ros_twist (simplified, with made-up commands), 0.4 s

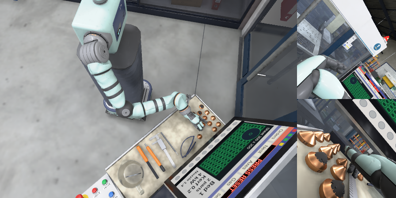R 570 -376 -14, 33 -26 -91, 71 -56 42, 0, tips 54 80 67, 19 65 86, 4 66 89. L 336 85 497, 6 -100 8, -99 -5 14, 81, tips 13 10 103, 18 -89 104, 3 -89 105. Camera 357 -669 1111, -7 33 -94, 98 21 0

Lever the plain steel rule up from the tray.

right_twist: {linear: {x: -0.003, y: 0.004, z: 0.048}, angular: {x: 0.00, y: 0.00, z: 0.00}}
right_gripper: {position: 0.000}
right_thumb: {thumb_x: -0.008, thumb_y: 0.005, thumb_z: 0.000}
right_index: {index_x: 0.001, index_y: -0.002, index_z: 0.000}
right_middle: {middle_x: -0.001, middle_y: 0.003, middle_z: -0.002}
left_twist: {linear: {x: -0.003, y: 0.002, z: 0.000}, angular: {x: 0.00, y: 0.00, z: 0.00}}
left_gripper: {position: 0.081}
left_thumb: {thumb_x: 0.000, thumb_y: 0.000, thumb_z: 0.000}
left_index: {index_x: 0.000, index_y: 0.000, index_z: 0.000}
left_middle: {middle_x: 0.000, middle_y: 0.000, middle_z: 0.000}
